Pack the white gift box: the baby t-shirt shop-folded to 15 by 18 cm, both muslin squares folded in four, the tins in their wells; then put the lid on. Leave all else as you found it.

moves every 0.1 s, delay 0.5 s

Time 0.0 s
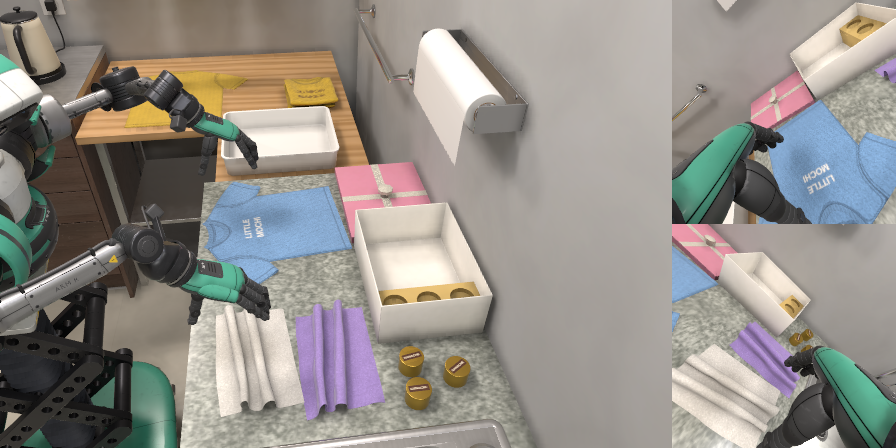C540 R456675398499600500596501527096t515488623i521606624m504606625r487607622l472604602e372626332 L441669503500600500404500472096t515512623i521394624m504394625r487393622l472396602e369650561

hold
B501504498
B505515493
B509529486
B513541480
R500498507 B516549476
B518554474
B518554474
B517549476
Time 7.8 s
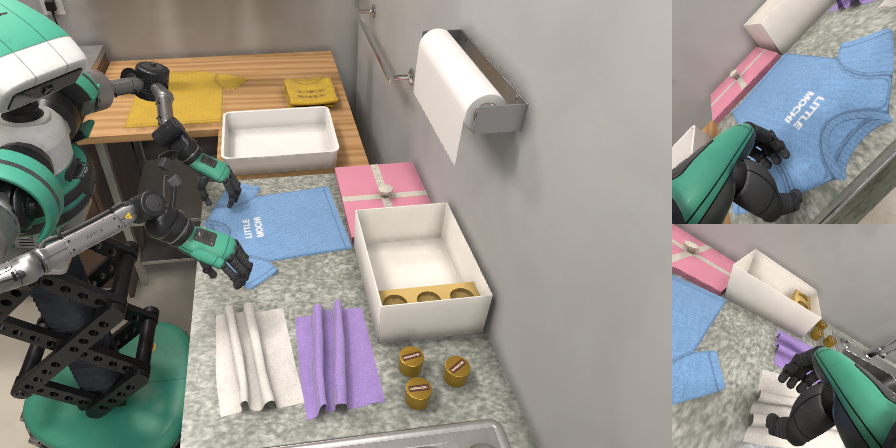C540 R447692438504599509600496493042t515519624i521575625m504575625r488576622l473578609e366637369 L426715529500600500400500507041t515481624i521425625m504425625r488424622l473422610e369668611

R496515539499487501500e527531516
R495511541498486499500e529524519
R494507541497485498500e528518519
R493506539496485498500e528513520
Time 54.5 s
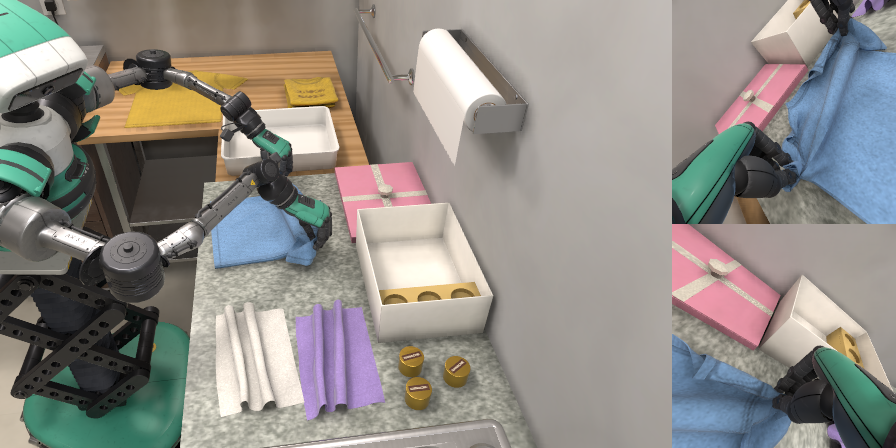C540 R491706481504600497600496501000t515541625i521553626m504549626r487547622l472549609e416660411 L464709549503600499405503530000t517458625i523444627m502453624r488453622l472451609e373658610

R500497500492497499500 L499500499500502500500
R500498500492497499500e503493507 L500499499500502500500
R500499500492497500500 L500499499500503500500
R500499500493498500500 L500499499500503500500
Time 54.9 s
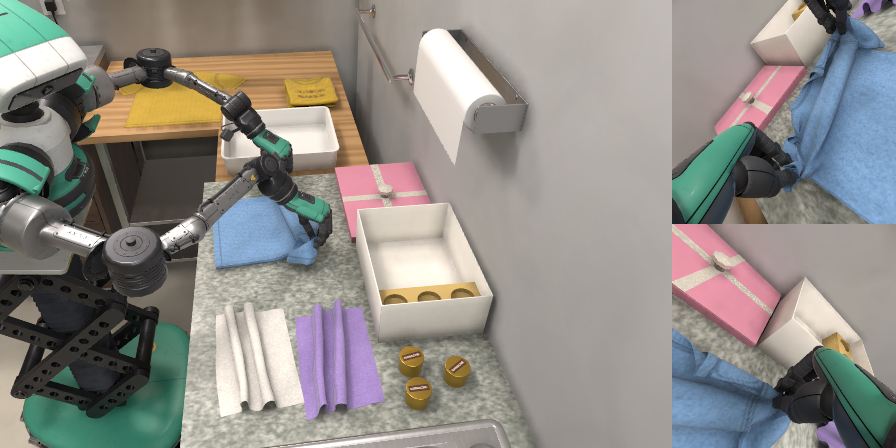C540 R491705480504599488600496505000t515541625i521553626m504549626r487547622l472549609e417659413 L464708548503600499405503530000t517458625i523444627m502453624r488453622l472451609e374657610

R500499500494499499500 L499500500500503500500
R500500500495499499500 L499500500500504500500
R499500500495499500500 L500500500500504500500
R499501501496499500500 L500500501500504500500i495532484
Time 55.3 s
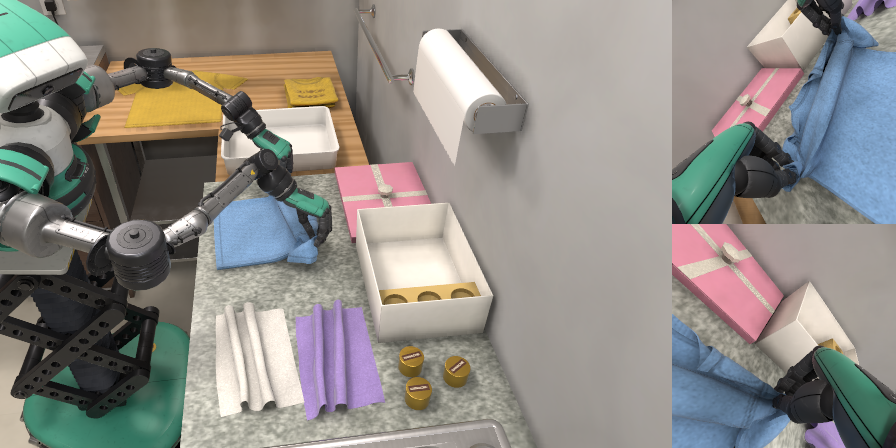C540 R491704480506597477599496509000t516542625i521553626m504549626r487547622l472549609e418657416 L464708547503600499406503533000t517458625i523444627m502453624r488453622l472451609e374657610

R500503503496500499500 L500500502500504500500
R499509508496500499500 L500500505500505500500
R498514513497500500500 L499501508500506500500
R497518515498500500500 L499501509500507500500
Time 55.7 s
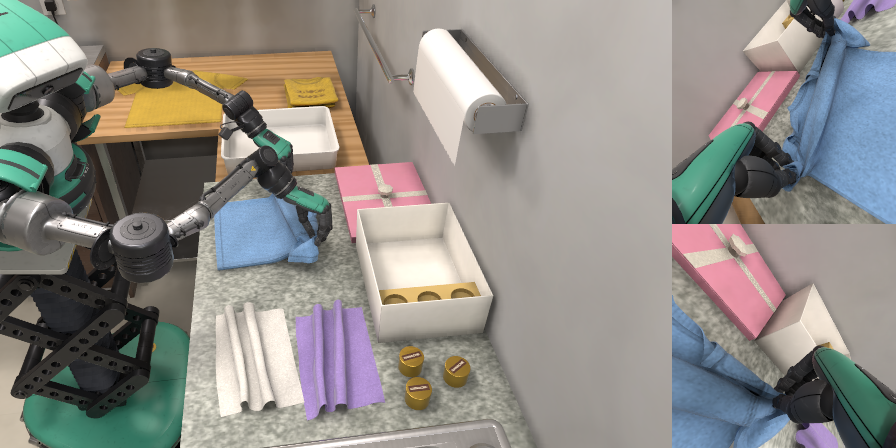C540 R491704479508594467599496513000t516542625i521553626m504549626r487547622l472549609e419655418 L464708547503600499408503538000t517458625i523444627m502453624r488453622l472451609e374657610

R497518514498500499500 L500502508500507500500
R498514509 L500502505500506500500
R499510504500500500500 L499502502500505500500
R500507501503500500500 L499502501500504500500
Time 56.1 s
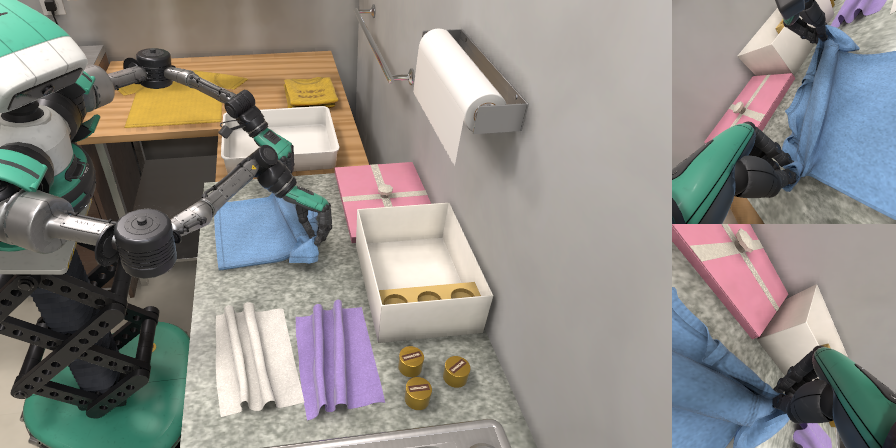C540 R491705480508592462599496513000t516542625i521553626m504549626r487547622l472549609e420656422 L464708548503600499410503543000t517458625i523444627m502453624r488453622l472451609e373658610

R501506499505500500500 L500502500500504500500
R502505497506499501500 L500501500500503500500
R502504496507499501500 L500501499500503500500
R502502494508500501500e497499486 L500501500
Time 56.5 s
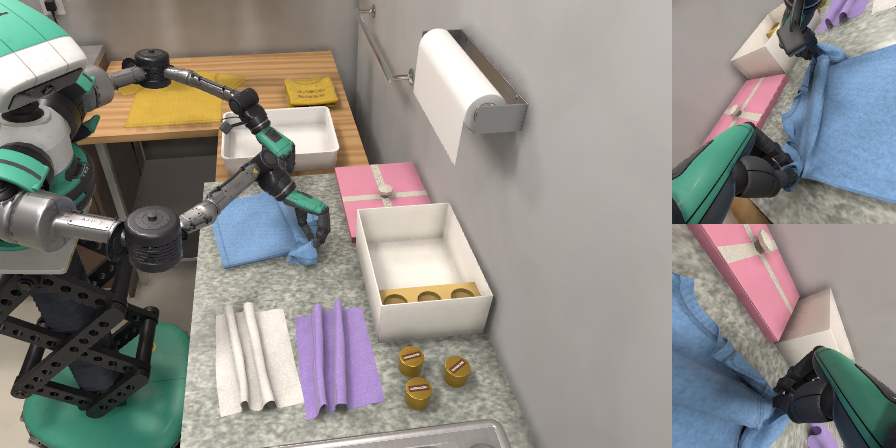C540 R490713486509591459599496514000t516542625i521553626m504549626r487547622l472549609e421659428 L464709551503600498415503553000t517458625i523444627m502453624r488453622l472451609e372658611

R502501494508500501500 L499501500500502500500
R502500493507500501500 L499501500
R501500494506499501500 L500501500500501500500
R502499495505500501500
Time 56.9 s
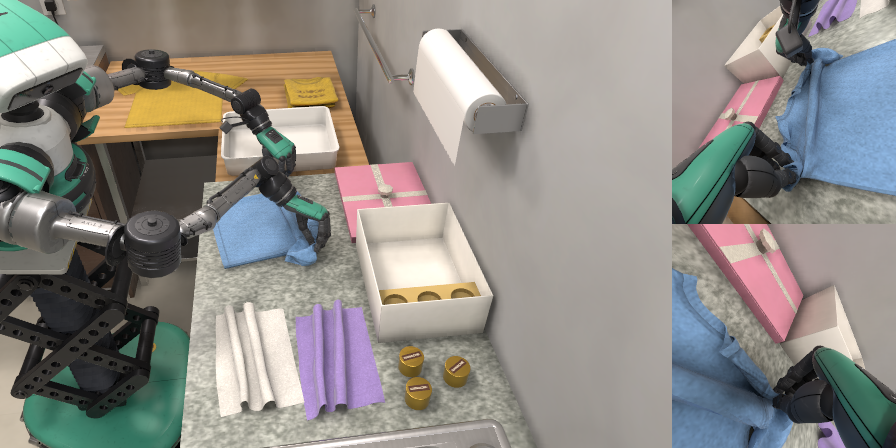C540 R491716486508593464599496514000t516542625i521553626m504549626r487547622l472549609e420661426 L464710551503600498418503557000t517458625i523444627m502453624r488453622l472451609e372659611

R502500496503500500500
R500500498501500500500
hold
R500500500
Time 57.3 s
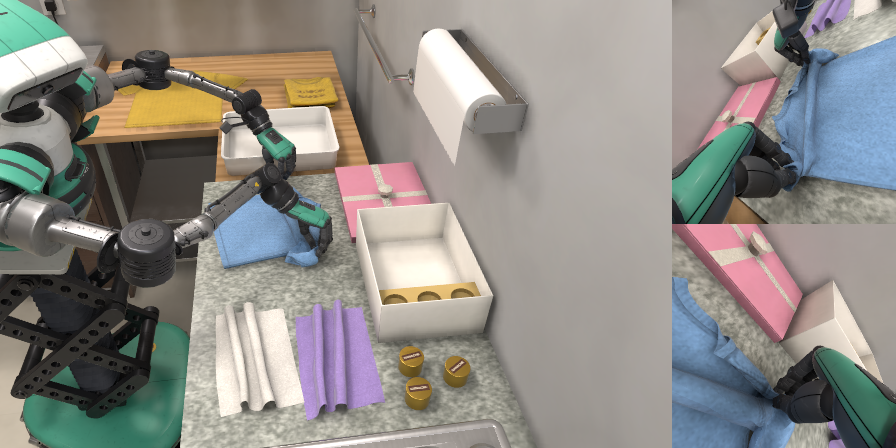C540 R491717484507597475599496513000t516542625i521553626m504549626r487547622l472549609e419661420 L464711551503600498420503560000t517458625i523444627m502453624r488453622l472451609e372659611

hold
Rt506544472i497473486m501486492 Lt505455472
Rt504532483i498483492m500494495r500506500l499505501 Lt503468483i497522491m502503497r499495500l499495501
Rt501505495i499502498m500509498r500514500l498513501 Lt500495496i498502498m501488501r499487501l499487501
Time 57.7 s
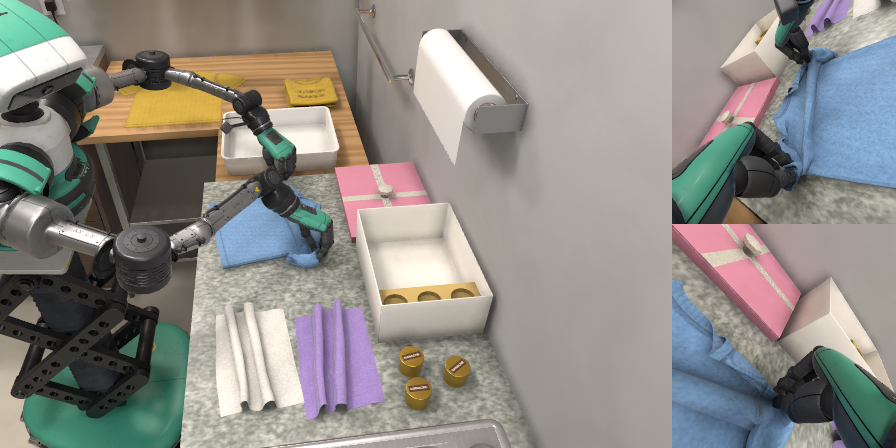C540 R492717483506598480599497514000t516542625i521553626m504549626r487547622l472549609e418662417 L464711551503600498420503560000t517458625i523444627m502453624r488453622l472451609e372659611

Rt499484500i499515500m501515500r500521500l499520501 Lt498516499i499487499m501480501r499480500l500481500
Rt498479500i497516499m501519500r500517500l500515500 Lt498520500i500489498m501484501r500486500l500485500
Rt499477501i498516499m500516500l501508499 Lt498522500i501485498m501484501r501491499l501493499
Rt500490500i499506499m500508500r500504500l502505499 Lt500510500i500493499m500493500r501494499l501494499
Rt500498500i500501500m500502500 Lt500502500i500498500m500497500
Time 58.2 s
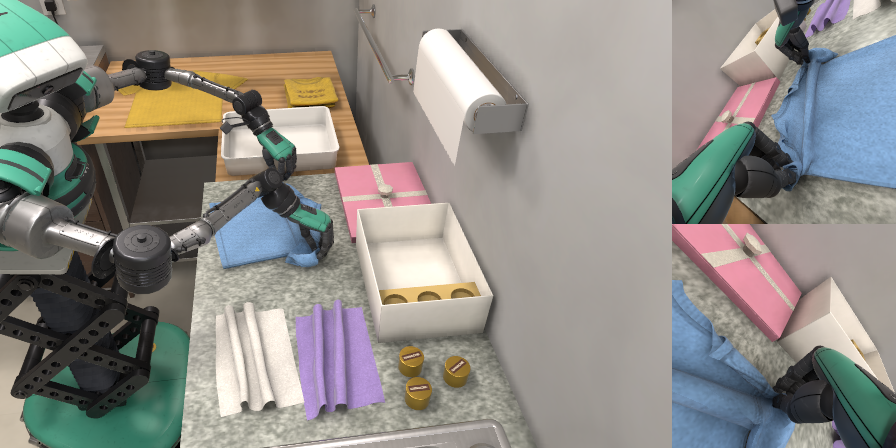C540 R492717483506598480599497514000t517543624i524553626m504550626r487550622l472552610e418662417 L464711551503600498420503560000t516458625i521443627m503452624r487450622l472448610e372659611

Rt500502501 Li500502500r500497500
Rm500499500 Lt500498500l500499500
Li500501500
Rt500501500
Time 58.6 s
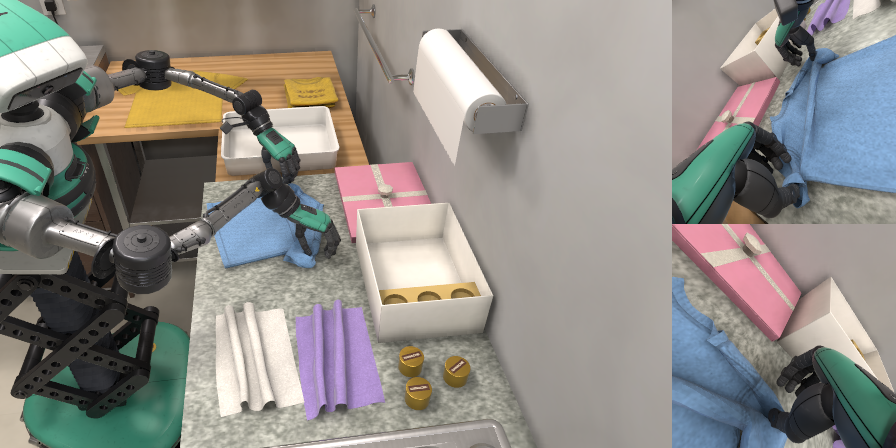C540 R492717483506598480599497514033t515523624i521571625m504570625r487569622l471569610e418662417 L464711551503600498420503560032t514477624i521429625m504431625r487433622l472432609e372659611

hold
hold
hold
hold
hold
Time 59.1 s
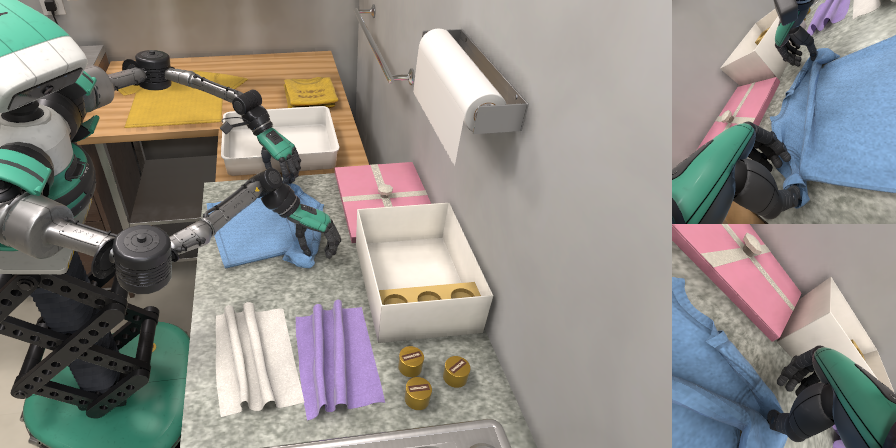C540 R492717483506598480599497514031t515524625i521570625m504570625r487570622l473572609e418662417 L464711551503600498420503560031t515477624i521430625m504430625r488429621l473428609e372659611

hold
R500496499502499500500 L499496500
R500491499505499501500 L499492501
R499485498508498502500 L499486502
R499481497510497502500 L499482503
R500479495511496501500 L500480504
R499479495510495501500 L499481505
R498480494506494501500 L499483506
R497482493503493501500 L498485506
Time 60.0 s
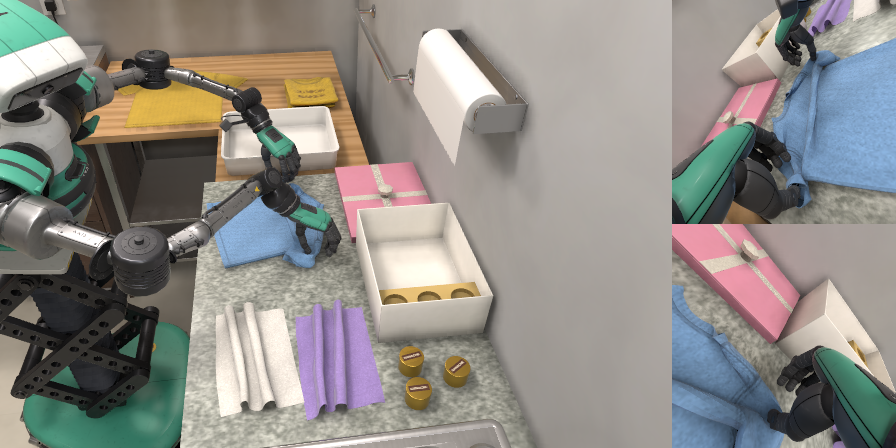C540 R492714483505599485599497515031t515524625i521570625m504570625r487570622l473572609e418662416 L464709552503600498420503560031t515477624i521430625m504430625r488429621l473428609e372659611

R495483490501493501500 L496487506500499500500
R491483486500492500500 L493488506e492492505
R488484481500491500500 L490489506500498500500
R485485478500491500500e485493476 L488489506
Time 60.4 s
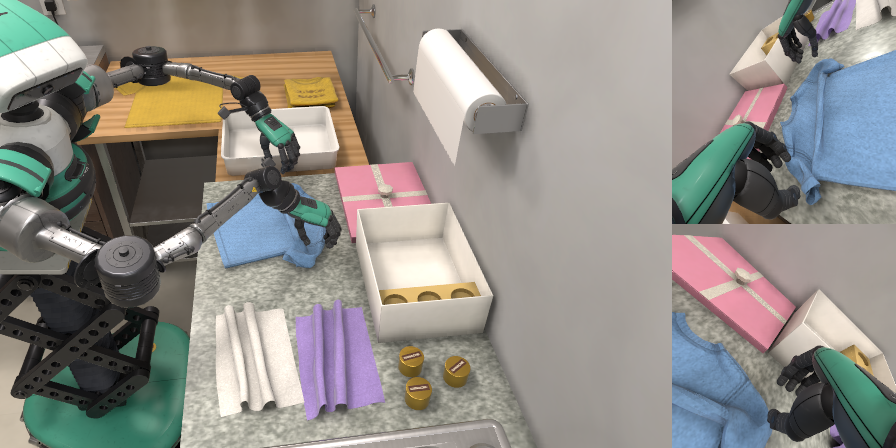C540 R492707482504600498598496520031t515524625i521570625m504570625r487570622l473572609e415660408 L464701553503600498420503560031t515476624i521430625m504430625r488429621l473428609e371657612

R482486475500490500500e481492473 L485490506500498500500
R480488473500490500500e478494472 L484492507500497500500
R481490472500490501500 L485495507500496501500
R482493474500491501500 L486497506500497501500
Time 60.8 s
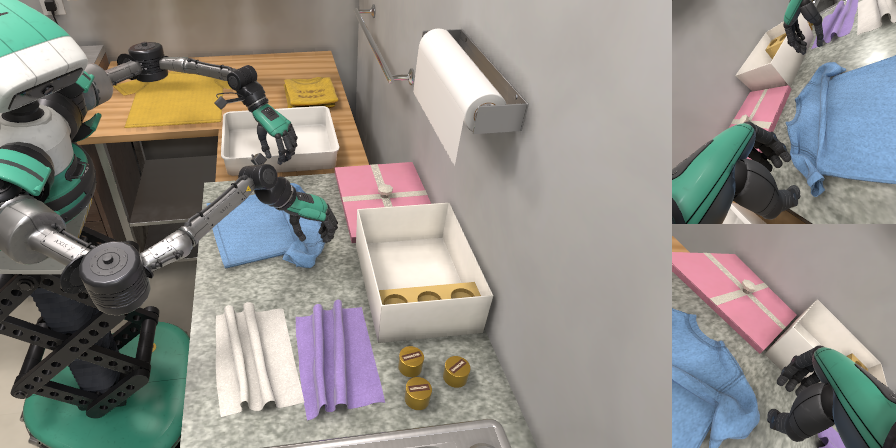C540 R488699477503600501595496532031t515524625i521570625m504570625r487570622l473572609e412658402 L461695556503600498419504559031t515476624i521430625m504430625r488429621l473428609e369654613

R486495480500493500500 L489498504500498500500
R491497486499495500500 L492500502
R496499493 L496500502
R498500498500499501500 L499500501
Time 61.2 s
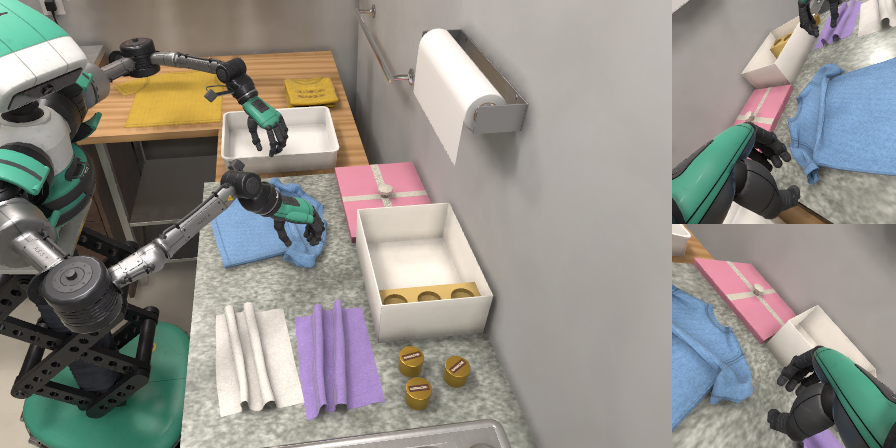C540 R481693466504600502589496546031t515524625i521570625m504570625r487570622l473572609e403655390 L455691559503600498417504556031t515476624i521430625m504430625r488429621l473428609e363652616

R500500500
hold
R499499501t500497500i500503500m500502500r500503500l500503500 L501500499t500503500i500496500m500496500r500497500l500496500
R496499504t500492500i500508500m500508500r500509500l500509500 L503500496t500509500i500491500m500491500r500491500l500491500
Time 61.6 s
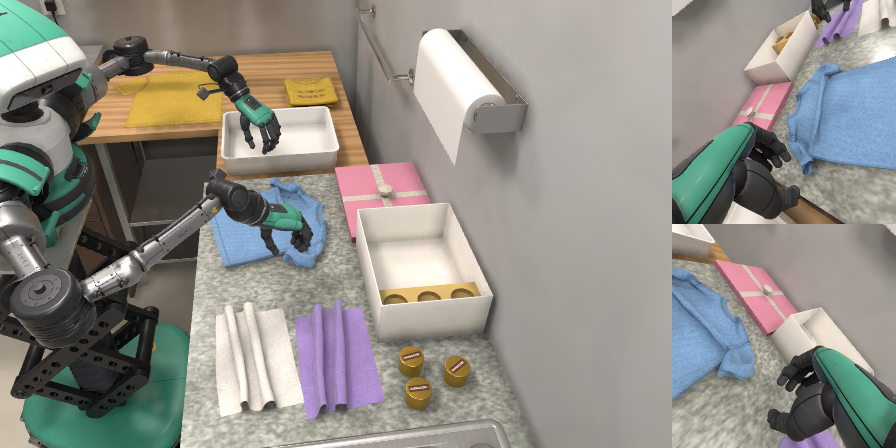C540 R475691458504600502584496554031t515524625i521570625m504570625r487570622l473572609e396655383 L451691561503600498416504553031t515476624i521430625m504430625r488429621l473428609e358652618

R492500508500498500500t500487500i500512500m500512500r500513500l500511500 L507500493500501500500t500512500i500488500m500488500r500488500l500488500
R487501514500497500500 L513501487500502500500t500510500
R482502519500496500500l500506500 L517502481500503500500
R478504524500494500500i500502500l500503500 L521504478500504500500
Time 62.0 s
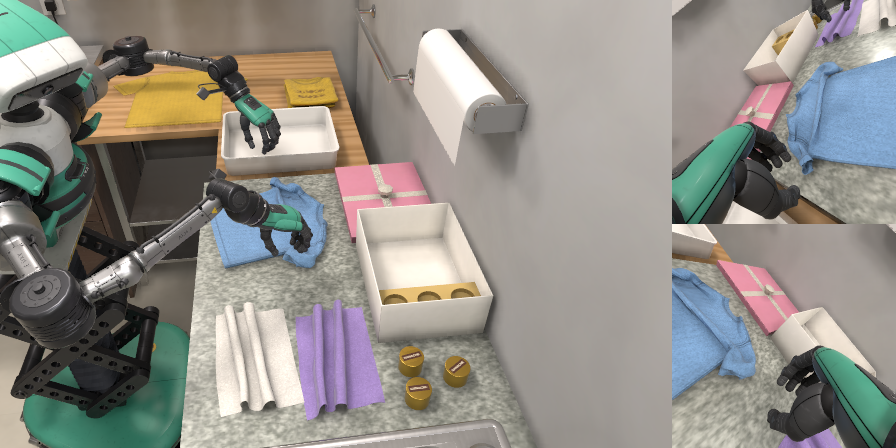C540 R475691458503600502584497554031t515524625i521570625m504570625r487570622l473572609e395655383 L451691561503600498416504553031t515477624i521430625m504430625r488429621l472427609e357652618

R476506527500492500500 L523505476500505500500
R476508528500492500500 L523507475500505500500
R476509527500492501500e506501505 L523509475500505499500
R477510526500491501500e506501506 L522511476500505499500e525502482
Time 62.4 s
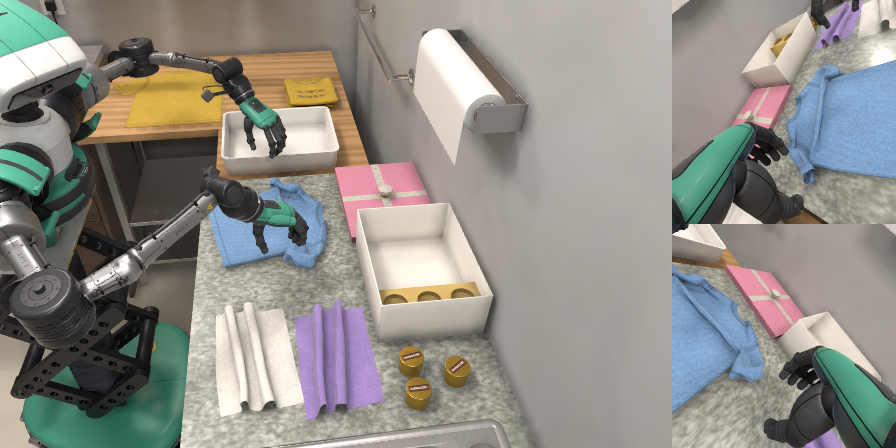C540 R471691463503600502582496557055t515512625i521582625m504582625r487583622l473583609e396655383 L455691556503600498417503555055t515488624i521418625m504418625r488418622l472415609e362652617

R478511526500491500500e507504507 L521512476500505499500
R480513525501491500500e506505506 L520511477500505499500
R480515524501490500500 L518514478500505500500
R482515522500490500500 L518515479500505500500
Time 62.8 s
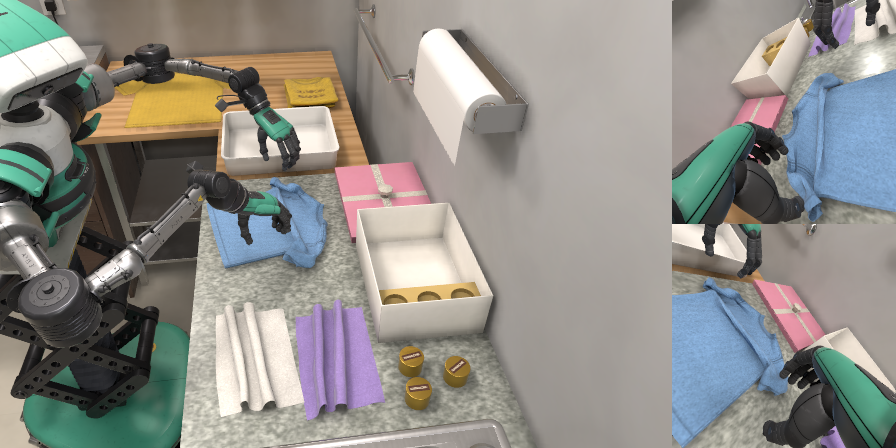C540 R461694474503600502575497566057t515510625i521583625m504583625r487583622l473586609e397656384 L465694546502600498421503561056t515489624i521418625m504417625r488417621l472415609e374654610

R483517522500490500500 L517517480500505499500
R484521521500489500500 L516519481500505499500
R486523519500489500500 L515522482500505499500
R488524516500490500500 L513522485500504499500
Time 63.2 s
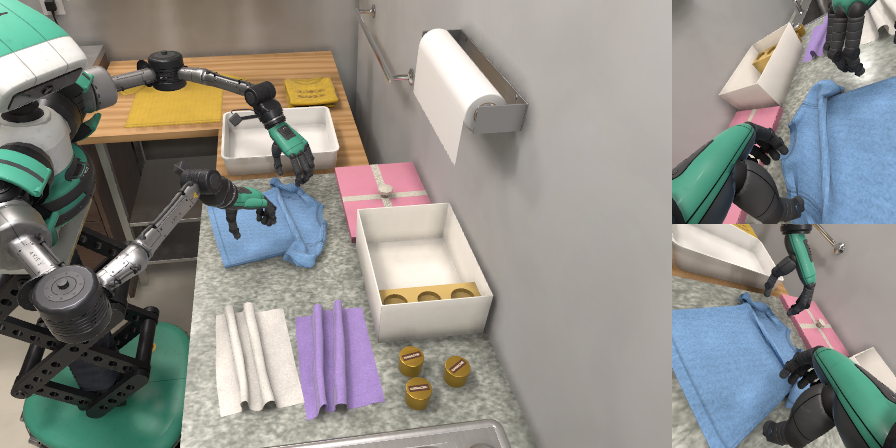C540 R451700485502600503565497576057t515510625i521583625m504583625r487583622l473586609e400657387 L474699536502600498426503567056t515489624i521418625m504417625r488417621l472415609e385655601

R490523514501491500500 L510521488499503499500
R493517510501494500500 L507516491499503499500
R496511506500496500500 L504510494
R497505503 L502504497
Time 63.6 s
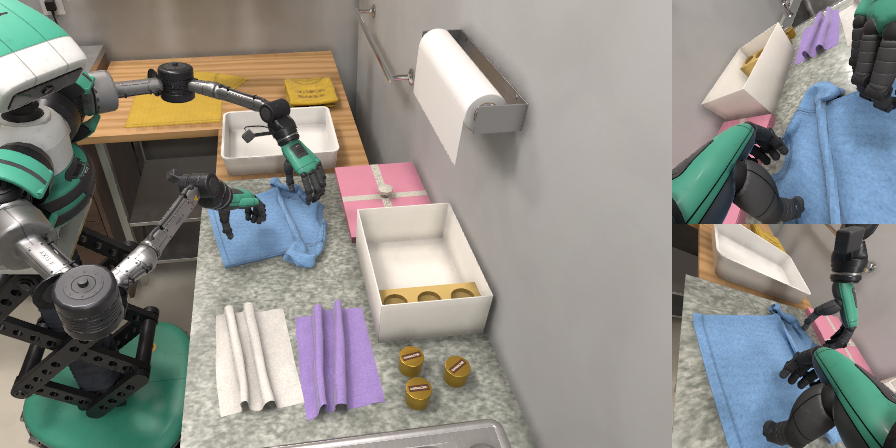C540 R444708495502600503552497585057t515510625i521583625m504583625r487583622l473586609e404661392 L482708527501600498432502573056t515489624i521418625m504417625r488417621l472415609e393659591

R499501501
hold
hold
R500504500 L499504500
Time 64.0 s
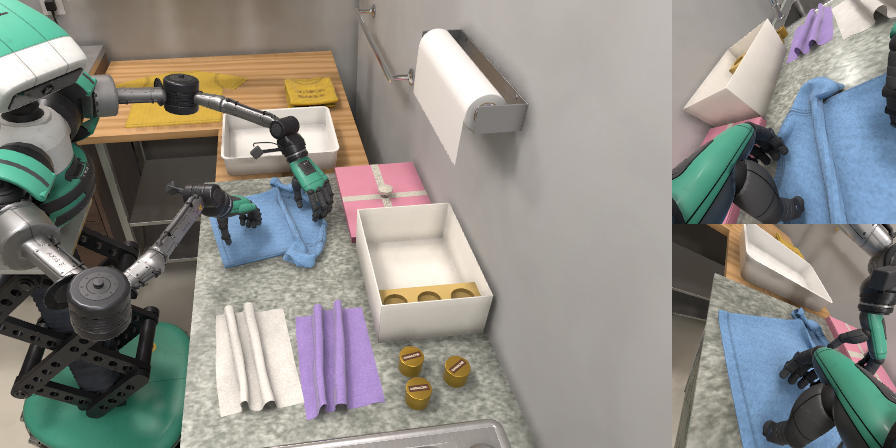C540 R441716500501600503543497590057t515510625i521583625m504583625r487583622l473586609e405666395 L485716522502600497435503576056t515489624i521418625m504417625r488417621l472415609e397664583

R500507499 L499507500
R500505499 L500505500
hold
hold
R499502500
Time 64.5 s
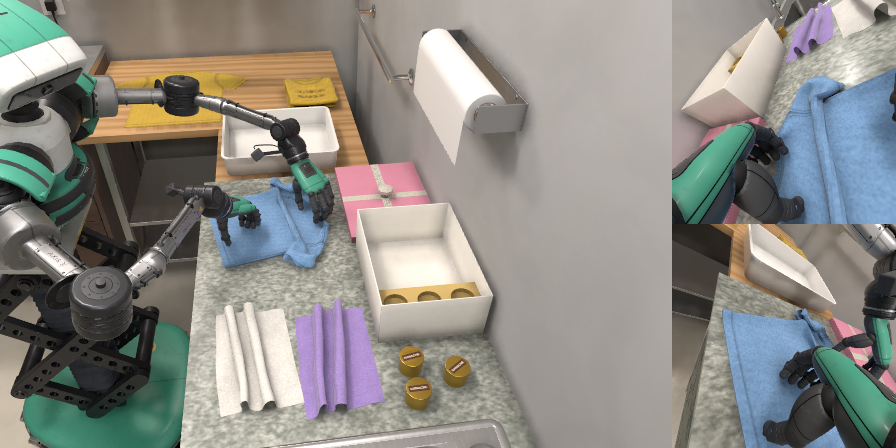C540 R440718501501600503541497591057t515510625i521583625m504583625r487583622l473586609e406666396 L486717522502600497436504576056t515489624i521418625m504417625r488417621l472415609e398665582

R498502500500501500500 L501501500500501500500
R496502500500502500500 L502501500
R494502500501502500500 L503501499t500500501
R493502500501503500500t501500500 L504501499500501500500
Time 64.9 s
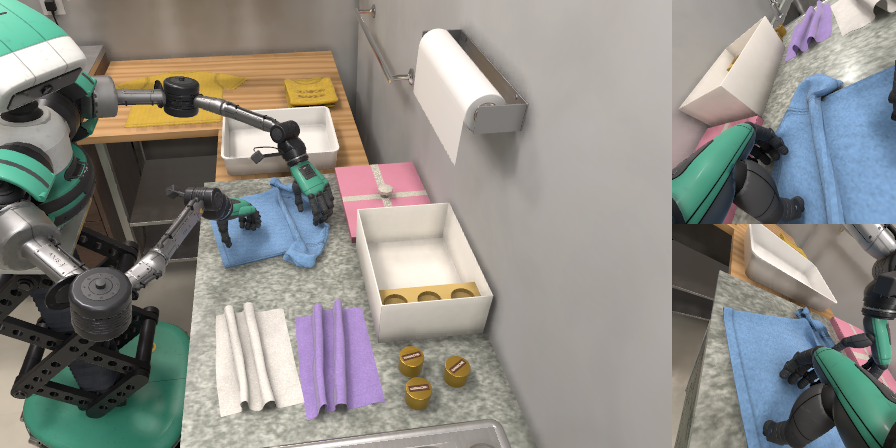C540 R440719500502600503541497591057t515511625i521583625m504583625r487583622l473586609e406667396 L486718521502600497436504576057t515489624i521418625m504417625r488417621l472415609e397666582

R492502500500504500500 L504501499
R492502500500504501500t502499500 L504502499500501500500t500498500
R492502500500504501500 L505502499t500499500i500501500r500501500l500501500
R492502500500504500500t503499500 L505502499500501500500t500493499i500504500m500502500r500506500l500506500
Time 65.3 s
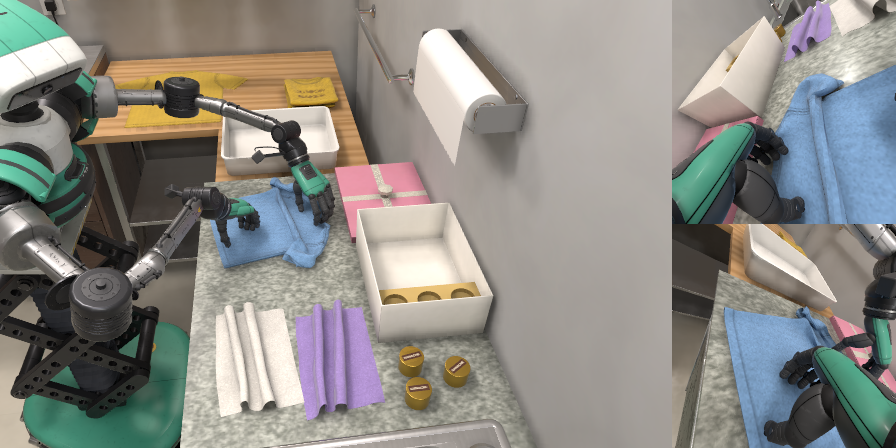C540 R439719501502600503542497591057t514511624i521583625m504583625r487583622l473586609e406667396 L486718521502600497436503577057t515490624i521418625m504417625r488417621l472415609e398666581

R491502500501503500500t503499500e499499498 L505502498t500487499i500507500m500504500
R492502500501503500500 L504502498499501500500t500485499i500508500m500504500r500505500l500505500
R492502500500504500500t503499500 L504501499499501500500t500490499m500505499r500505500l500505500
R492502500500504500500 L504501499500501499500t500496500i500505500m500505500r500507500l500506500
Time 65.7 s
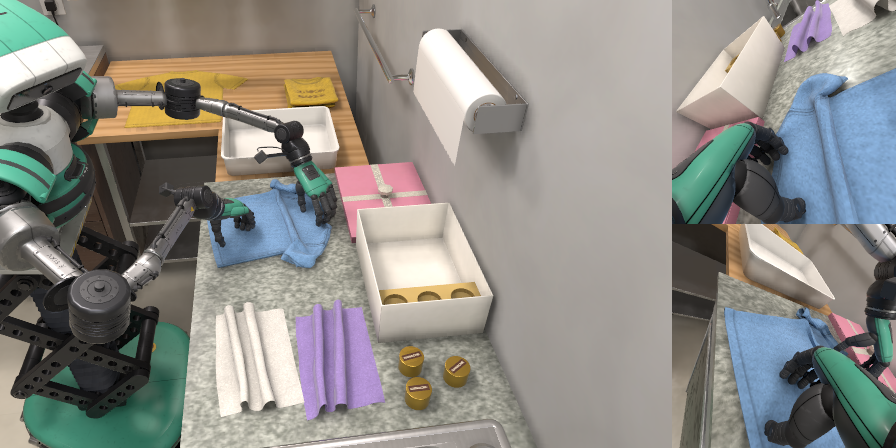C540 R436719501501600503548497588056t514511624i521583625m504583625r487583622l473586609e405668395 L488718521502600498437503578058t515491625i521418625m504417625r488417621l472415609e399666579

R491502500500504500500 L504501498500501499500m500505500r500507500l500507500
R492502500500503500500t502498500 L504501499500501500500t500501500r500506500l500506500
R493502500500503500500 L504502500i500502500m500503500r500504500
R495502500 L503501499r500503500l500503500
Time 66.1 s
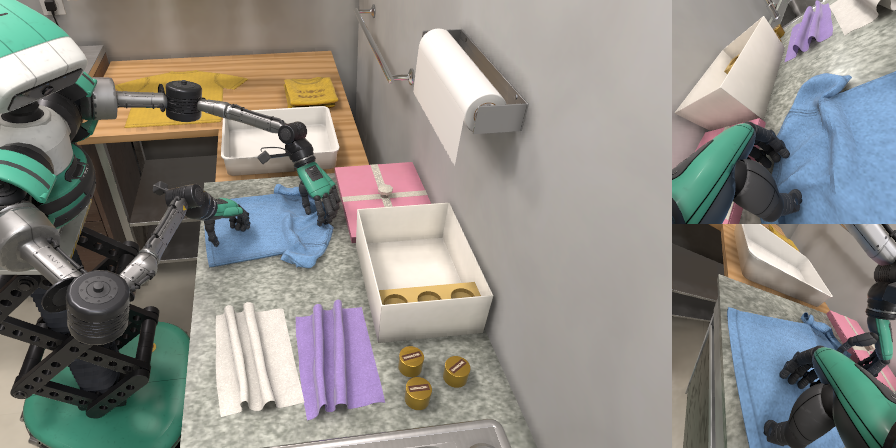C540 R433719501502600503551496586056t514511624i521583625m504583625r487583622l473586609e405668395 L490718520501600498438503579044t515481624i521424625m504421625r488423622l472421609e400666576

R496502500t502498501 L502501500
R497502500501501501500
Lr500501500l500501500
R499502500500500500500 Lt499500501
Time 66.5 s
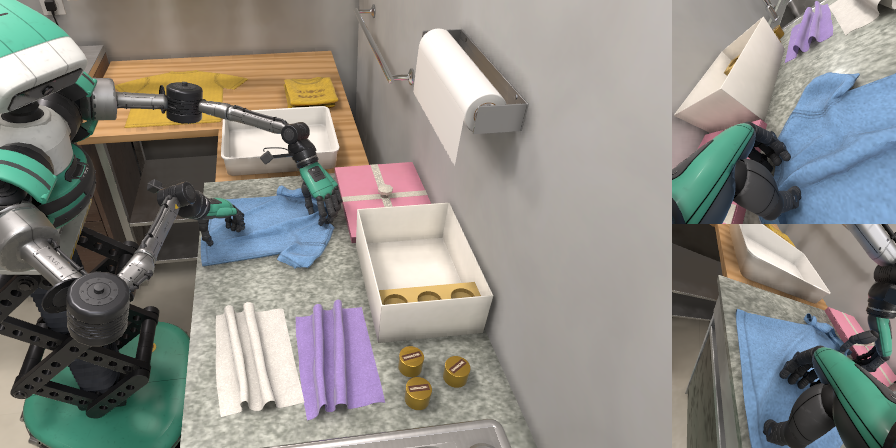C540 R430719501502600503556497583056t515511624i521583625m504583625r487583622l473586609e404668395 L491718520502600498440503580035t516478624i521429625m504427625r488431622l472429609e401666574

Rt502497500
Lm500501500r500501500l500501500
R499498499 L501498501500501500500
R499492499 L500493501i500501500m500502501r500501500l500502500e500494502
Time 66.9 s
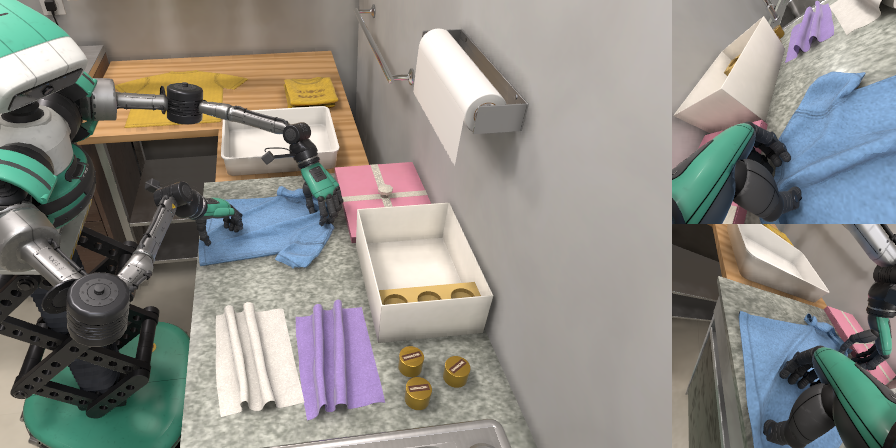C540 R429719501502600503558497581056t515511624i521583625m504583625r487583622l473586609e404669394 L492718519502600498440503580034t516479624i521430625m504428625r488433622l472431609e402666573

R501484499 L499485501t499499500r500501500e499490505
R502478498t499501500 L498479503t500501500i500497500m500497500r500492500l500491500
R504477495500499500500t498502500 L496479506t500507500i500491500m500491500r500488500l500485500
R507479492 L495480510t500511500i500487500m500487500r500483500l500483500
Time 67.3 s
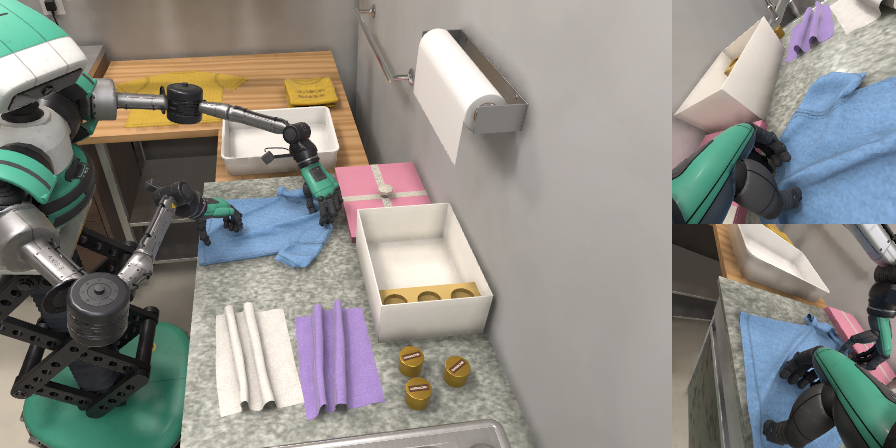C540 R429719501502600503558497582056t515511625i521583625m504583625r487583622l473586609e404669395 L492718519502600498440503580034t516479624i521430625m504428625r488434622l472432609e402666573

R515480487500498500500 L493480516
R521482482500498500500 L490482522500499500500m500495500
R526483479500497500500 L487484527
R529486477500497500500 L486485529
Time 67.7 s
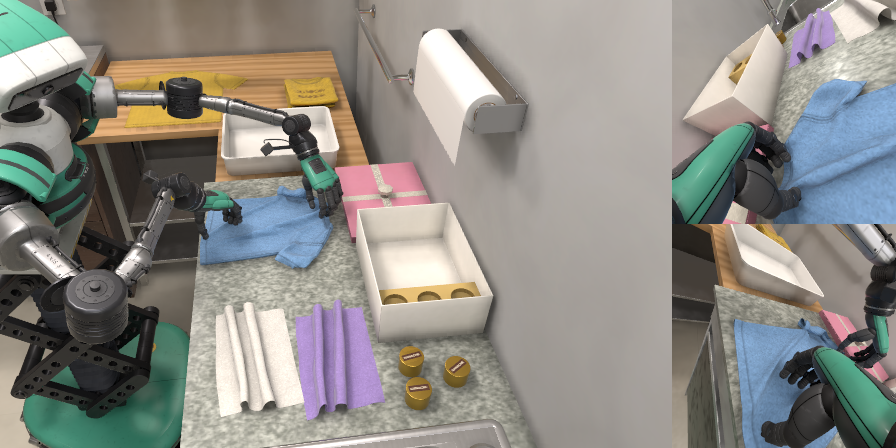C540 R429712500502600503558497582058t516509625i521583625m504583625r487584622l473586609e404666394 L492712520502600498440503580035t515479625i521429625m504428625r488431622l472429609e402663574

R532488477500497500500 L486487529e485494524
R532491477500497500500 L486491528500499501500e484494523
R531493479500497500500 L486494525
R529496481500497500500 L486496522
